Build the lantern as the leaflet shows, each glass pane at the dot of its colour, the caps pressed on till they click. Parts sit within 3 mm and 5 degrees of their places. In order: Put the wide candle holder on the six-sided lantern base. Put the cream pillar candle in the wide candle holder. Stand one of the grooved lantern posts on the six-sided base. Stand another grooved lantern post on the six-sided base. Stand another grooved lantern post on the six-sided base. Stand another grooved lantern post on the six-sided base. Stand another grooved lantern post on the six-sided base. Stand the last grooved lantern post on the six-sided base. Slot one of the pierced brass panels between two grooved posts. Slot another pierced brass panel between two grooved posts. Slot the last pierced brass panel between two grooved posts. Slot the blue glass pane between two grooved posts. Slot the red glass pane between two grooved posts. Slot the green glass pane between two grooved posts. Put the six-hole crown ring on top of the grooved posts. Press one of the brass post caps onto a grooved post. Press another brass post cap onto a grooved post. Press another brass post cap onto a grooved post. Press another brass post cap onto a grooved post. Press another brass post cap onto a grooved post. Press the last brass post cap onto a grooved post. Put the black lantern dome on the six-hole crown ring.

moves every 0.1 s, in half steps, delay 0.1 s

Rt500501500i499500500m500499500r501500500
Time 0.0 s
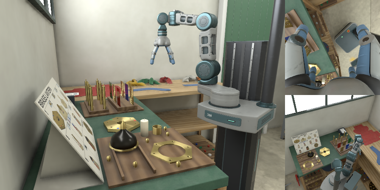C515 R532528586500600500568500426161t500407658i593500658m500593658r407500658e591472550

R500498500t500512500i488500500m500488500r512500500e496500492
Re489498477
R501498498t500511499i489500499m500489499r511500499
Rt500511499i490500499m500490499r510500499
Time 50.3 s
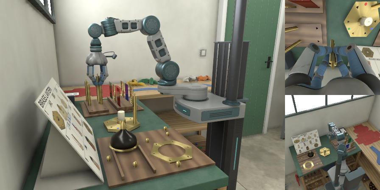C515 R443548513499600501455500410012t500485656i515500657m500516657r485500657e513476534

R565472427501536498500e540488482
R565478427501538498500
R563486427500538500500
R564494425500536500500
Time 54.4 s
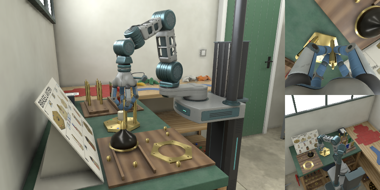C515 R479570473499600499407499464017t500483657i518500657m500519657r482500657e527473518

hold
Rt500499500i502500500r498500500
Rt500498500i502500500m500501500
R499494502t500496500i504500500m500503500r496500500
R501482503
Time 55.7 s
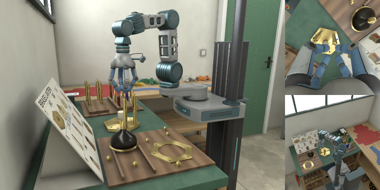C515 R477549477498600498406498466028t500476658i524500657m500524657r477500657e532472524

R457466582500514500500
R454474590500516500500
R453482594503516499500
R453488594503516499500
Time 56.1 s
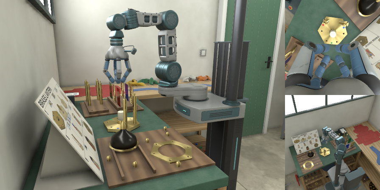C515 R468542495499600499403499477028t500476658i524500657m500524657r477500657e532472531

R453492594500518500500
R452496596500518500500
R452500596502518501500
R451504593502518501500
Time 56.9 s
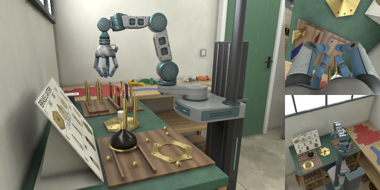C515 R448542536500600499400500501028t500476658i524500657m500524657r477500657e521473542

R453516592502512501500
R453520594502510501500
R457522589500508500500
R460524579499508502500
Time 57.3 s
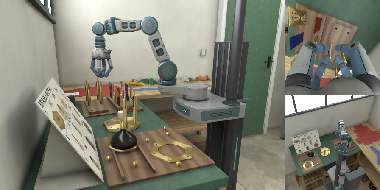C515 R438545556501600499400501509028t500476658i524500657m500524657r477500657e511477549

R469522559
R481518536501502503500
R492512516
hold
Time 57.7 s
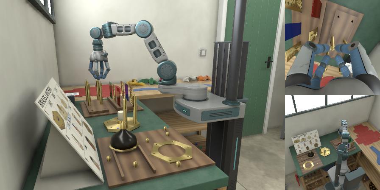C515 R432550567500600499401500512028t500476658i524500657m500524657r477500657e503481555

hold
hold
R500502500
R498510499
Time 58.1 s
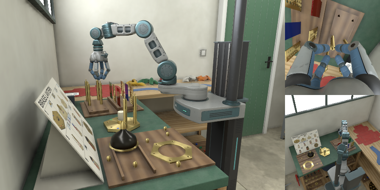C515 R432550567500600499401500512028t500476658i524500657m500524657r477500657e504481555

R499522497501500498500
R501540498
R501554498
R500558500
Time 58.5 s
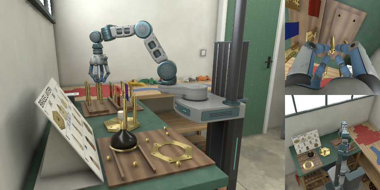C515 R432558567501600500401501512028t500476658i524500657m500524657r477500657e502482555

R500554500
R500542500
R500528500t500505500i495500500m500495500r505500500
R500514500i490500500m500490500r510500500
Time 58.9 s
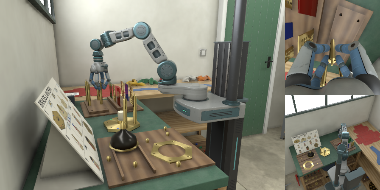C515 R432567567501600500401501512028t500477658i523500657m500523657r477500657e501483555

Rt500505499i496500500r504500500
Rt500505500i495500500m500496500r505500500
R500500500t500505500i500500499m500501500r499500500
Rt500504498i492500496m500492496r508500496
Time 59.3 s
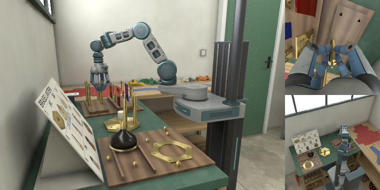C515 R432568567500600500401500512015t500483658i518500658m500517658r483500658e500483555

Rt500512492i479500488m500478487r521500488
R500498500t500518488i470500481m500468479r531500480
R500488500
R501476498t500519488i468500478m500467476r532500477
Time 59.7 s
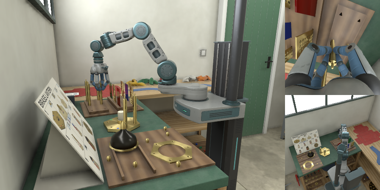C515 R432568567501600500401501512012t500485656i515500656m500515657r485500657e500483555

R503470497t500520487i467500477m500465475r534500476
R506470494
R515472480502494501500i466501476m500464474r535501475
R530474462500486500500t500521487i466501475m500464473r535501474
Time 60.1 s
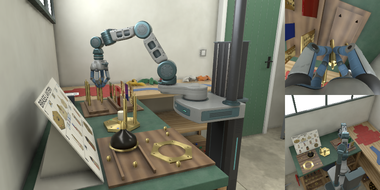C515 R433562566500600500401500512011t500485656i515500656m500515657r485500657e502482555

R546474440500478500500e548474483
R556474429500472500500i465501474m500463472r536501473
R562476424500468500500
R563480422501464498500
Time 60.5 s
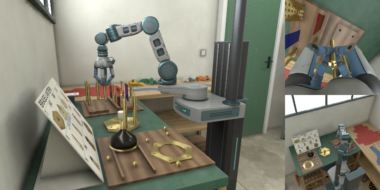C515 R443557553499600500400499494011t500485656i515500656m500515657r485500657e512476551

R560486425499464497500
R556490429499464497500i465501475r536501474
R555498432499464497500i465501475r536501474
R555504432501464498500i465501475r536501474
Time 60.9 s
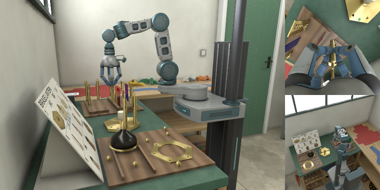C515 R457555535500600500406500465011t500485656i515500656m500515657r485500657e526472545

R553508434500464500500i466501475r536501473
R553510434498464499500i466501475r536501473
R553512434499464497500i466502475r536501473
R555514434501464498500i466502475r536502473
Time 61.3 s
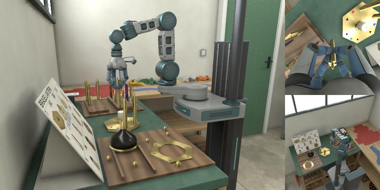C515 R467557523500600500417500444011t500485656i515500656m500515657r485500657e532472544

R555516432500464500500i466502475r536502473
R555516432498464499500i466502475r536502473
R549516439499468497500i466502475r536502473
R540518451501476498500i466502475r536502473
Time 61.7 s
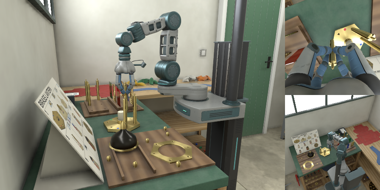C515 R478561509500600500434500425011t500485656i515500656m500515657r485500657e538472542

R526516469500486500500i466502475r536502473
R512512485498494499500i466502475r536502473
R503506497498498499500i466502475r536502473
Ri466502475m499463472r536502473
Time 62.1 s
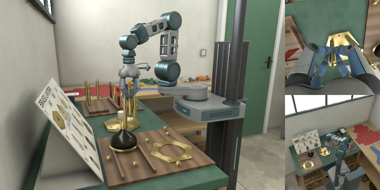C515 R483564503500600500442500419011t500485656i515500656m500515657r485500657e538472540

Ri466502475m499463472r536502473
R500498500i466502475m499463472r536502473
Ri466502475m499463472r536502473
R500504500497500501500i466502475m499463472r536502473
R502508501495500502500i466503475m499463472r536502473
R501510503t500520488i466503475m499463472r536503473
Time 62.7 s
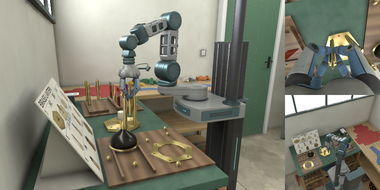C515 R483565503500600499442499419011t500485656i515500656m500515657r485500657e538472541

R499510502i466503475m499463472r536503473
R498510499i466503475m499463472r536503473
R500510500i466503475m499463472r536503473
R502510501i466503475m499463472r536503473
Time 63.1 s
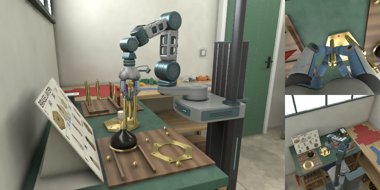C515 R483567503499600498442498419011t500485656i515500656m500515657r485500657e538472541

R500510500i466503475m499463472r536503473
R500510500i466503475m499463471r536503473
R500510500i466503475m499463471r536503473
R500508500i466503475m499463471r536503473
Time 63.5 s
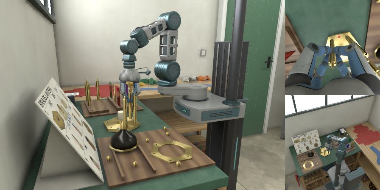C515 R483570503499600498442498419011t500485656i515500656m500515657r485500657e537472540

R500510500i466503475m499463471r536503473
R500498500i466503475m499462471r536503472
Ri466503475m499463471r536503473
Ri466503475m499462471r537503472
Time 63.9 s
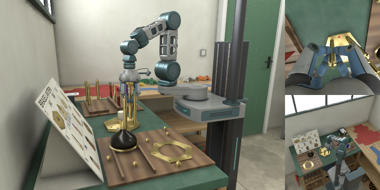C515 R483570503499600498442498419011t500485656i515500656m500515656r485500656e537472540

Ri466503475m499462471r537503472
Ri466503475m499462470r537503472
Ri466503475m499462470r537503472
R500500500t500516491i471503481m499468478r531503479
Rt500506497i488501494m500487493r513501493
Rt500499500i501500500m500501500r499500500
Rt500497500i503500500m500503500r497500500
Rt500496500i504500500m500504500r496500500
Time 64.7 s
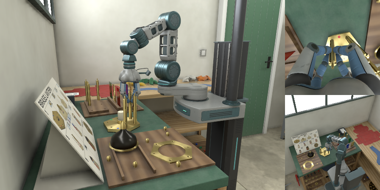C515 R483570503499600498442498419015t500483656i517500657m500516657r483500657e537472540

hold
Ri503500500m500503500r497500500
Rt500498500i503500500m500503500r497500500
Rt500498501i503500500m500503500
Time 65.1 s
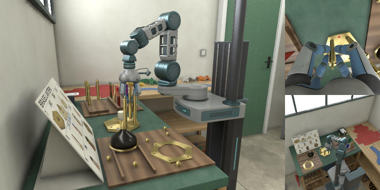C515 R483570503499600498442498419022t500480656i520500657m500520657r479500657e537472540

Rt500498501m500503500r498500500
Rt500498501
Ri501500501r499500501
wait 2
R500488500
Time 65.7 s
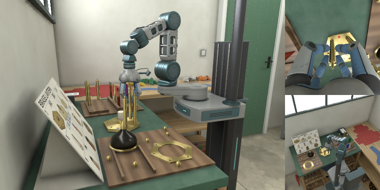C515 R483570503499600498442498419028t500477657i523500657m500523657r477500657e537472540

R500474500
R502456501
R500442500
R497436503
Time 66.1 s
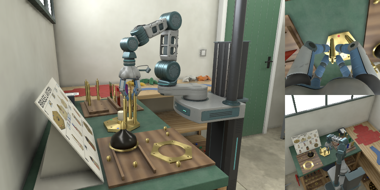C515 R483565503499600498442498419028t500477657i523500658m500523657r477500658e539472541

R492438506500502500500
R478438520500504500500
R461440533502506501500
R443448548501508503500
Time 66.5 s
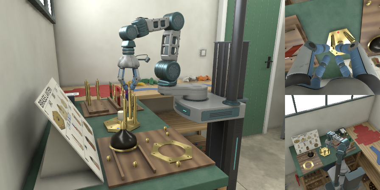C515 R481551505498600498441497419028t500477657i523500658m500523657r477500658e542472544

R427458559501508503500
R420472567501508503500
R416484570501506503500
R414494570501504504500
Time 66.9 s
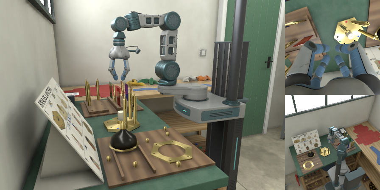C515 R465542518497600498436497423028t500477657i523500658m500523657r477500658e533472544

R414502572501502504500
R414506572502502505500
R414510570
R415514568502500505500
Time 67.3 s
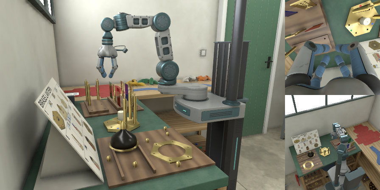C515 R449542532495600499435496424028t500477657i523500658m500523657r477500658e523473545

R414516570502500505500
R416516572502502505500
R416520570502504505500
R421522564501506504500
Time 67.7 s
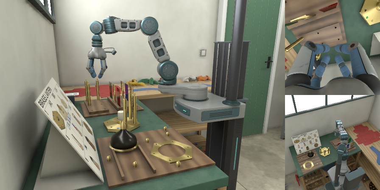C515 R431544547493600500435496424028t500477657i523500658m500523657r477500658e508478548

R429522558501506503500
R447522543501506503500
R469520523
R486510510
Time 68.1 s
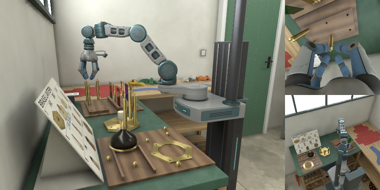C515 R417549559492600501432495427028t500477657i523500658m500523657r477500658e494487552

hold
hold
hold
R499510497
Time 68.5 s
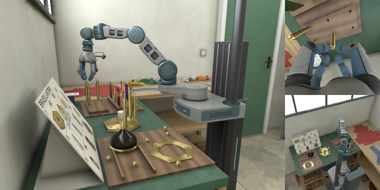C515 R415550560491600501432495427028t500477657i523500658m500523657r477500658e492489553

R499524497
R500542500
R500556500500502500500
R500560500
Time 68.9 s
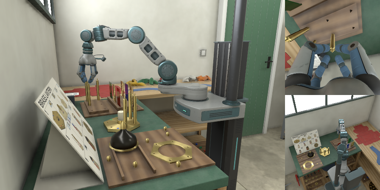C515 R415555560491600501432495427028t500477657i523500658m500523657r477500658e492489553

R501556498
R500542500
R500526500t500505501i494500500m500495501r506500500
R500514500t500510501m500490501
